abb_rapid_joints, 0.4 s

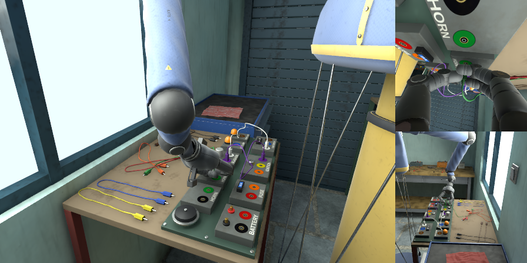R joints 84 -6 -139 89 -76 29 -149, 469 -63 66, -50 -54 -68, 80 -58 -13, 0, tips 0 -8 158, 15 0 157, -15 20 161. Torso joints 928. Base. Camera 600 581 453, -10 -93 -36, -99 10 1
MoveAbsJ [83.8,-6.2,-138.9,89.3,-75.5,28.5,-148.7], vmax, fine, tool0;
g_MoveTo 0.0;
Set_thumb [0.0,-8.2,157.7];
Set_index [15.2,-0.4,157.3];
Set_middle [-15.2,19.8,161.2];
Set_torso [927.8];
Set_base [0.0,0.0,0.0];

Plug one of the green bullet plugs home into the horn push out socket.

MoveAbsJ [83.6,-6.3,-139.1,88.9,-75.5,28.5,-148.9], vmax, fine, tool0;
Set_thumb [0.0,10.7,143.5];
Set_index [15.2,-11.7,148.7];
Set_middle [-15.2,-1.8,149.3];
